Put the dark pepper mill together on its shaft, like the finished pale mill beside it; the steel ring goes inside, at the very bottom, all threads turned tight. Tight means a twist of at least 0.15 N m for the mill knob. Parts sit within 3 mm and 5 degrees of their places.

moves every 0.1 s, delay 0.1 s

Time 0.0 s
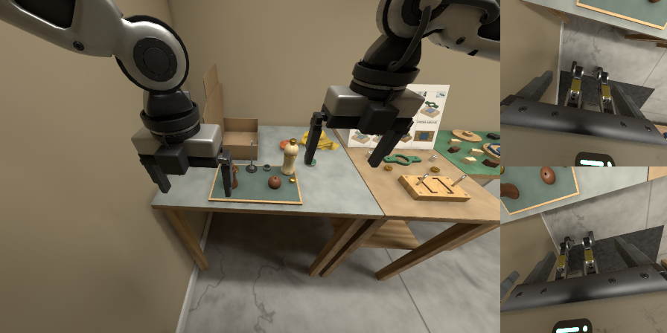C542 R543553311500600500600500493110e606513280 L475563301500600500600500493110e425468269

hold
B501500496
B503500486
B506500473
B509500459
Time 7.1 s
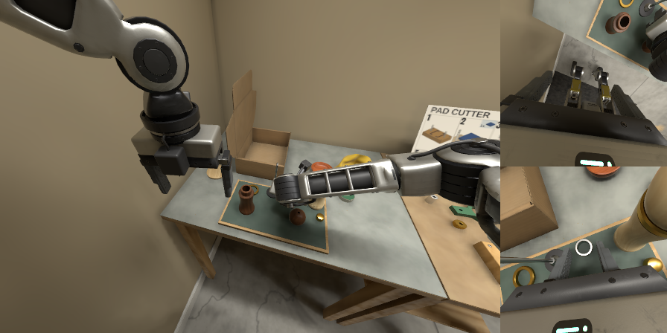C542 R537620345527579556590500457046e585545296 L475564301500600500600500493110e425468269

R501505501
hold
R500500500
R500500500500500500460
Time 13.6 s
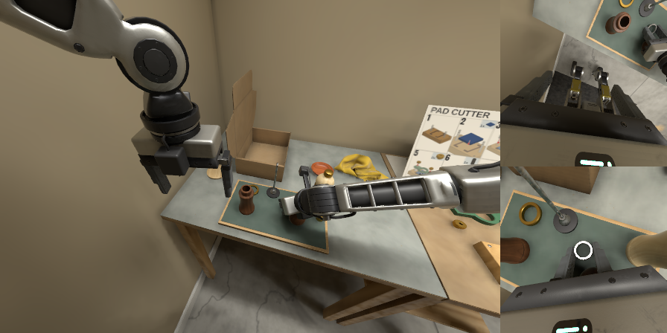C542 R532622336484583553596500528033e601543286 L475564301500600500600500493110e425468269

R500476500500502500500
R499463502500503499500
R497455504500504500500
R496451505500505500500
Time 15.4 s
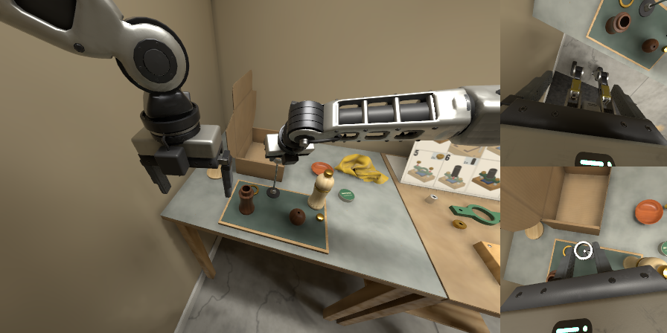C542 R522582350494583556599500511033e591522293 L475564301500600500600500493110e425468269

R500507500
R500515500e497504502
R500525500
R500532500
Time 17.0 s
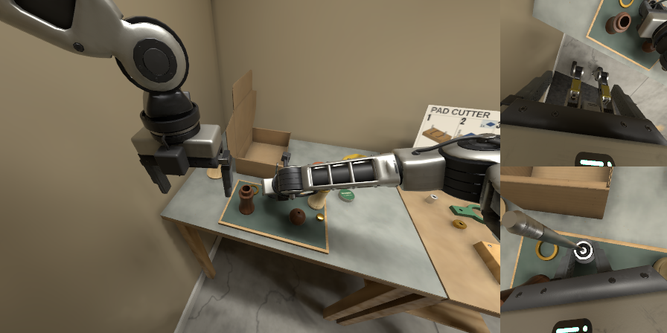C542 R522621350494583556599500511033e586543296 L475564301500600500600500493110e425468269

R500501500
hold
hold
R500501500500500500517
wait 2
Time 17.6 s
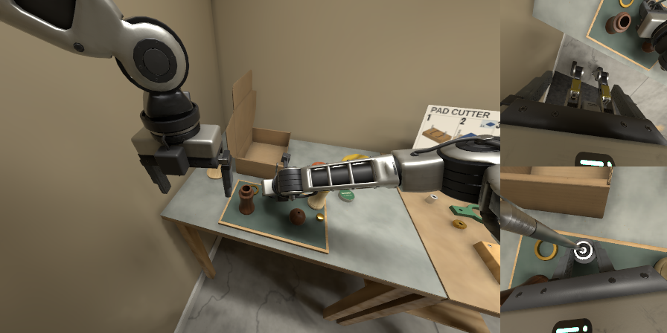C542 R522621350494583556599500511050e585543296 L475564301500600500600500493110e425468269

hold
R499494499500500500504
R497485498
R493477496494508500500
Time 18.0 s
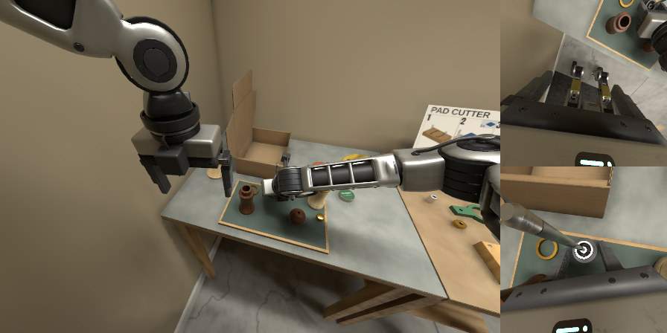C542 R521619349494583556599500511054e585543296 L475564301500600500600500493110e425468269

R489475490484521500500
R483473485477529502500
R479471481475531504500
R476468480476532507500
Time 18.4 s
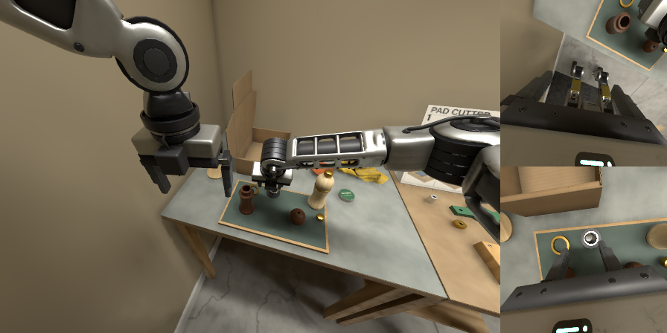C542 R515607343507595529596501473054e575536300 L475564301500600500600500493110e425468269

R474467481477532509500
R474467482479531512500
R474467482481530514500
R478472486485525513500
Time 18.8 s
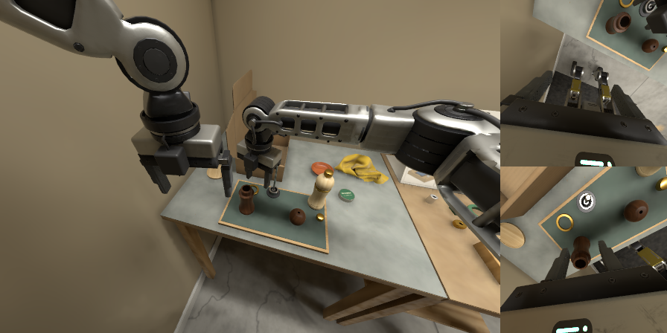C542 R505594336499600499577501436054e569534302 L475564301500600500600500493110e425468269

R484481491490517510500
R490490495495510506500
R495496498498505503500
R498498499499502502500
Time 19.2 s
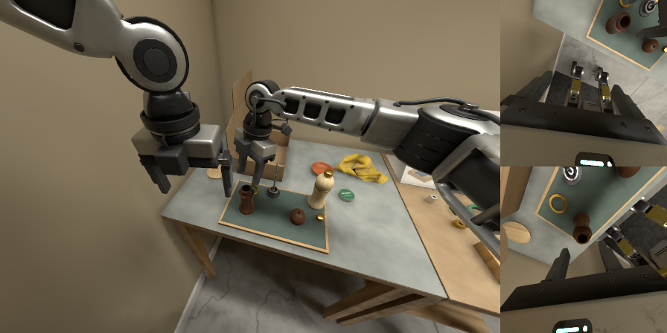C542 R498586332484598488559500420054e569534302 L475564301500600500600500493110e425468269

hold
hold
hold
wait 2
R499508500
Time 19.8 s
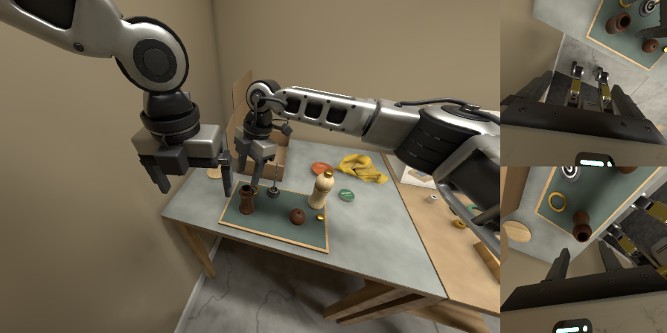C542 R498586332483598487559500419054e569534302 L475564301500600500600500493110e425468269

R498517499
R497526498
R497529498
R498524499
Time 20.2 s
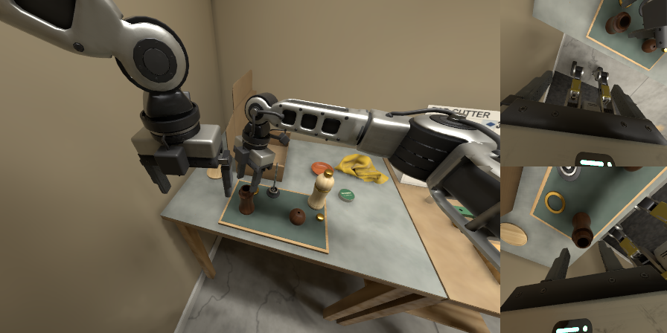C542 R497596332483598487559500419054e568539301 L475564301500600500600500493110e425468269

R498516499
R499510499
R499506500
R500502500
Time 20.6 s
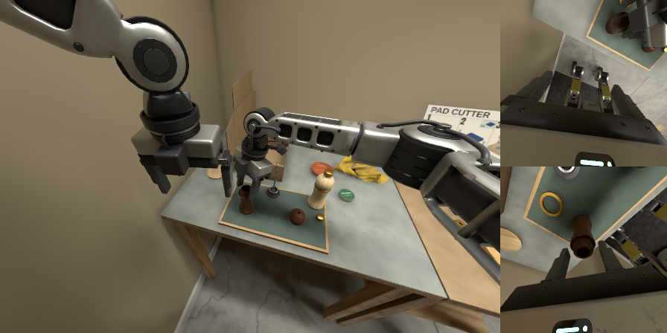C542 R497601332483598487559500419054e568542301 L475564301500600500600500493110e425468269

hold
hold
R500499500500500500460
R500500500500500500460
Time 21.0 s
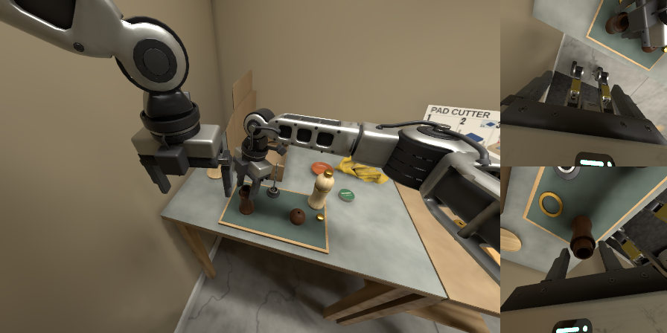C542 R497601331483598487559500419037e568542301 L475564301500600500600500493110e425468269

R500500500500500500463
R500500500
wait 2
R500490500
R501478501
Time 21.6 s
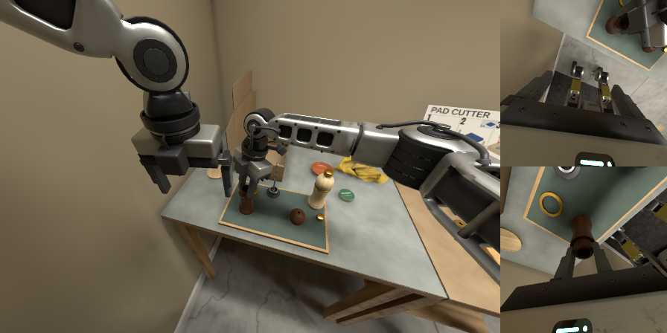C542 R497601331483598487559500419033e568542301 L475564301500600500600500493110e425468269

R502466502
R505458503
R509455506
R512455508
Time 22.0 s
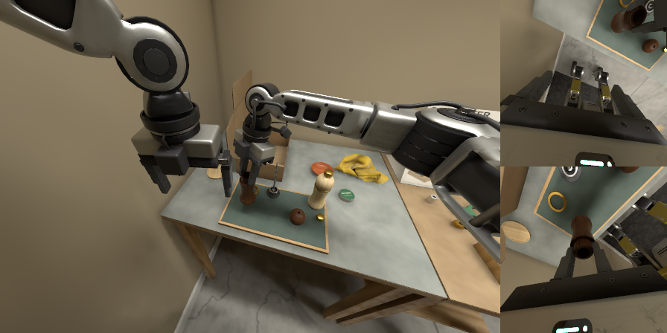C542 R498585333483598488559500419033e569535302 L475564301500600500600500493110e425468269

R514456510
R517457512
R522461515
R526468518
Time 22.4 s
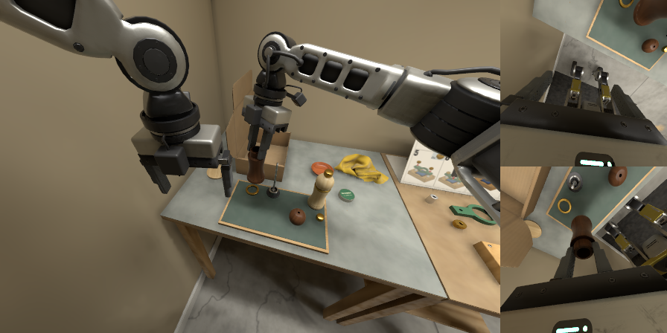C542 R507564338483598487559500419033e571524301 L475564301500600500600500493110e425468269

R530481521
R532495522
R525503518
R516505511
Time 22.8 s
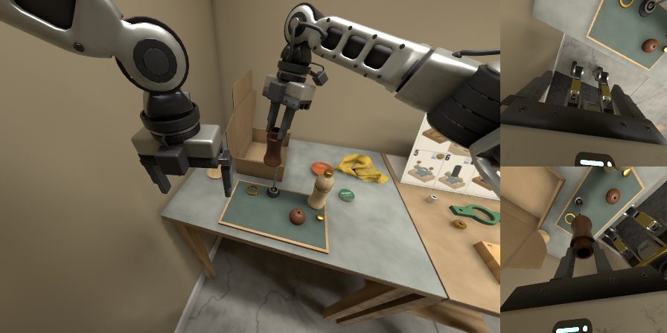C542 R518560346483598487559500419033e573522300 L475564301500600500600500493110e425468269

R508504505
R504502503
R501501501
hold
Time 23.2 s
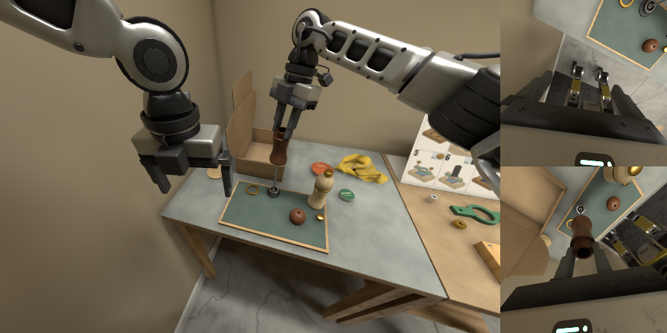C542 R521561349483598487559500419033e574522300 L475564301500600500600500493110e425468269

hold
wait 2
R500506500
R500515499
R500525499
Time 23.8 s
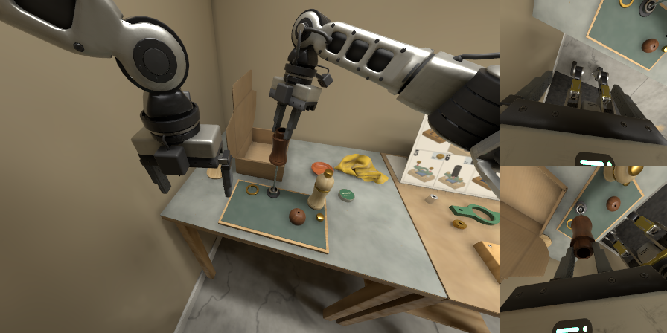C542 R521562348483598487559500419033e574523300 L475564301500600500600500493110e425468269

R500532500
R500536500
R500537500
R500537500
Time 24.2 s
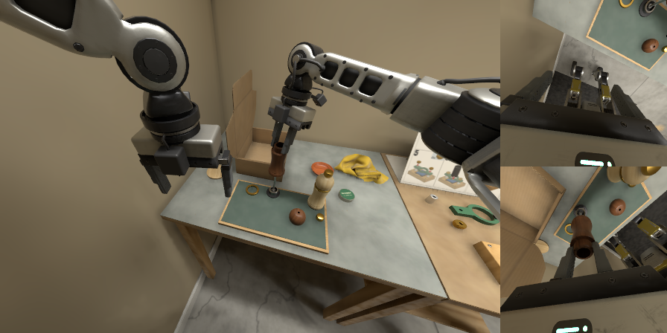C542 R521575348483598487559500419033e576530300 L475564301500600500600500493110e425468269

R500536500
R500532500
R500527500e500510499
R500520500e499506500
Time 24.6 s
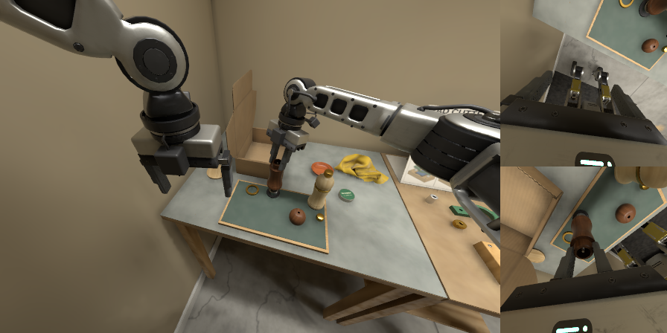C542 R521591348483598487559500419033e576537300 L475564301500600500600500493110e425468269

R500514500
R500511500
R500509500
R500506500
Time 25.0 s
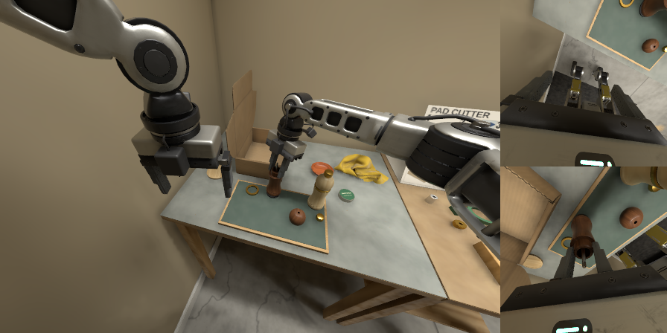C542 R521599348483598487559500419033e576540300 L475564301500600500600500493110e425468269

R500504500
hold
hold
R500500500500500500517
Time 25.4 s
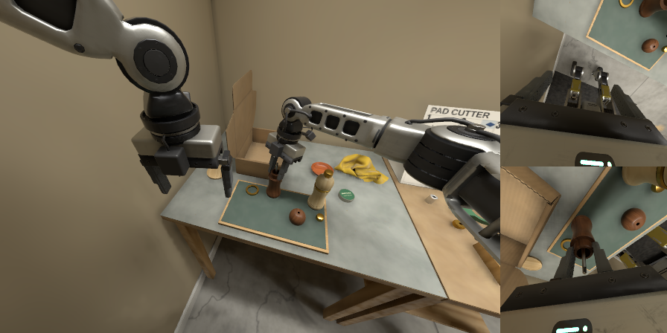C542 R521600348483598487559500419033e576541300 L475564301500600500600500493110e425468269

hold
hold
hold
R498500499501500499500
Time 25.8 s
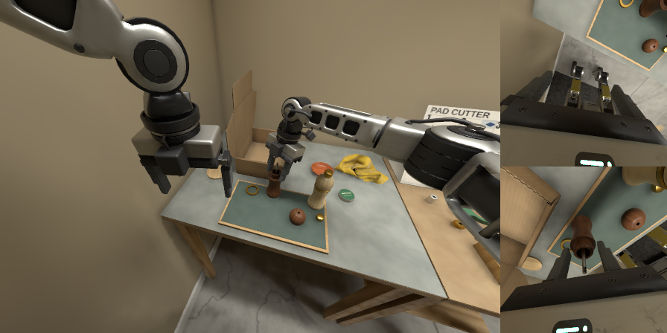C542 R521600348483598487559500419050e576541300 L475564301500600500600500493110e425468269

R491498495503500496500
R483496491506500492520
R476499492508500489500
R472505498509500487500
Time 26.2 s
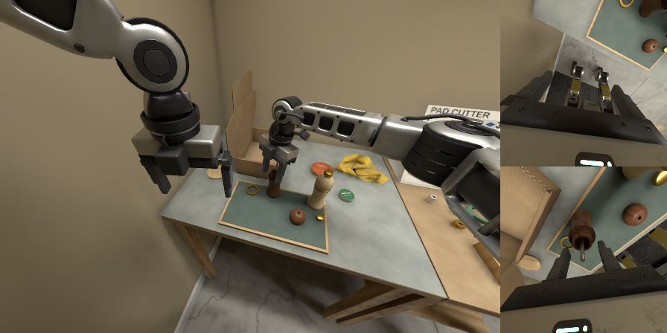C542 R516599346491599494559500419067e574539300 L475564301500600500600500493110e425468269

R472514506510500486500
R475519513510500486500
R480518513508500489500
R486513510506500493500
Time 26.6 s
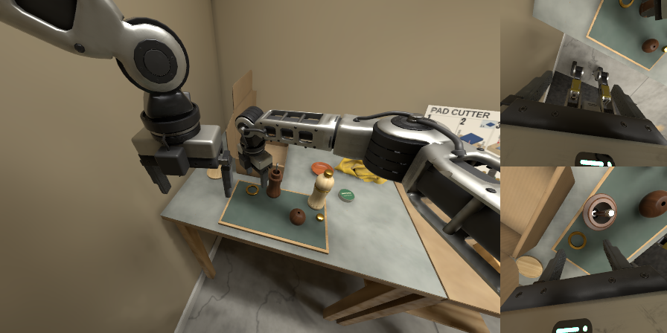C542 R504606349513599509559499419070e554539302 L475564301500600500600500493110e425468269

R493507506504500496500
R497504503
hold
hold
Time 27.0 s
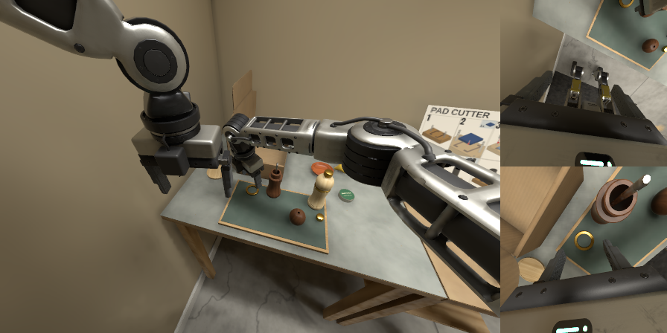C542 R502608351517598512559500419070e549540302 L475564301500600500600500493110e425468269

hold
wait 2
R501508501
R502517501
R502525501
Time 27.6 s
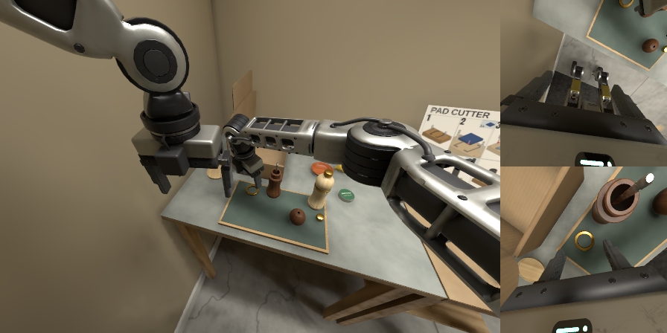C542 R502611352517598512559500419070e549542302 L475564301500600500600500493110e425468269

R502529502
R502524502
R502517501
R501510500
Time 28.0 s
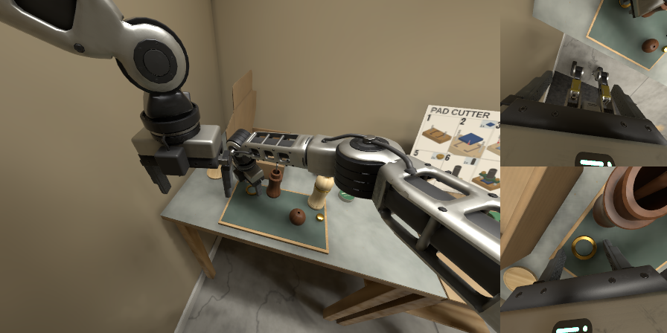C542 R503620352517598512559500419070e547547301 L475564301500600500600500493110e425468269

R500505500
hold
hold
R500500500500500500460
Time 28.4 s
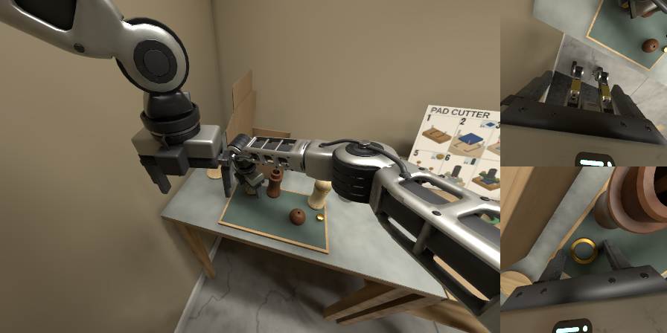C542 R503623352517598512559500419070e546549300 L475564301500600500600500493110e425468269

R500500500500500500460
R500500500500500500460
R500500500500500500490
R500500500500500500490
R500500500500500500490
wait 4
R500488500
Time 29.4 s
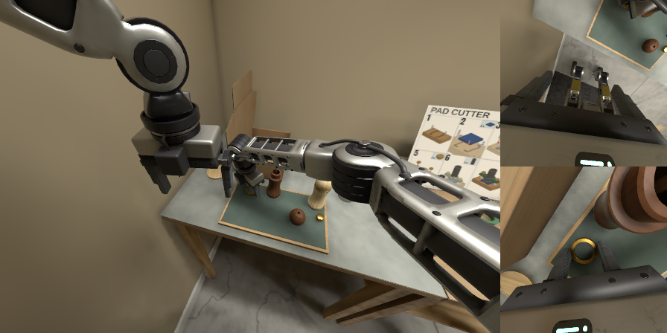C542 R503623352517598512559500419049e546549300 L475564301500600500600500493110e425468269

R500474500
R500460500
R501452500
R503447500
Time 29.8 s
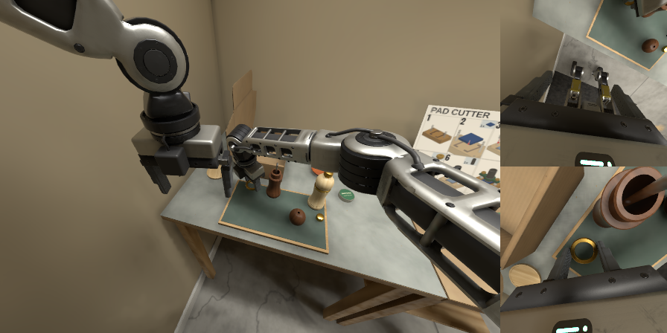C542 R503613352517598512559500419049e549543302 L475564301500600500600500493110e425468269

R506447499
R511448498
R517452497
R529468496
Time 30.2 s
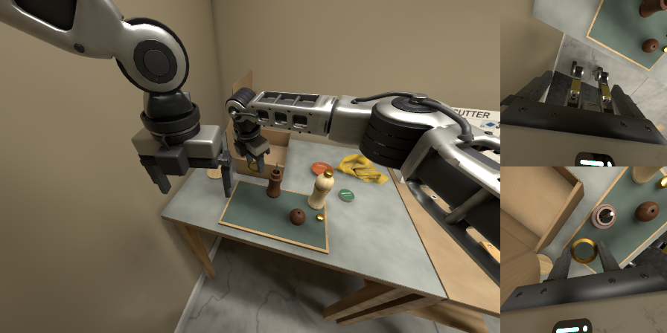C542 R506590352517598512559500419049e555530303 L475564301500600500600500493110e425468269

R538486494
R534499495
R522505497
R511506498
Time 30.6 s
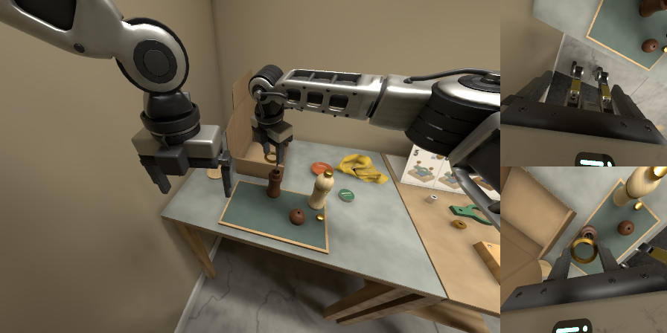C542 R519582350516598513559501419049e569525301 L475564301500600500600500493110e424468269

R505503499
hold
hold
R500500500
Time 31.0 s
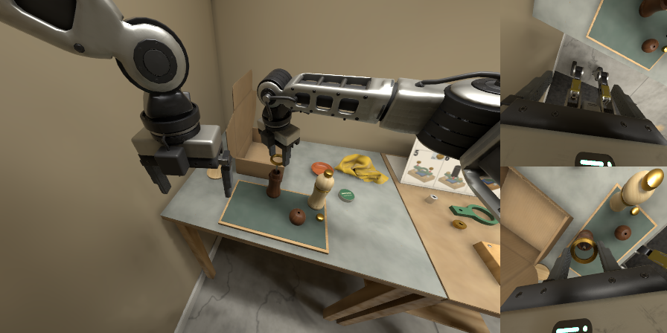C542 R523583349517598512559500419049e572526301 L475564301500600500600500493110e425468269

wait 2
R499508500
R499517500
R499525500
R500527501
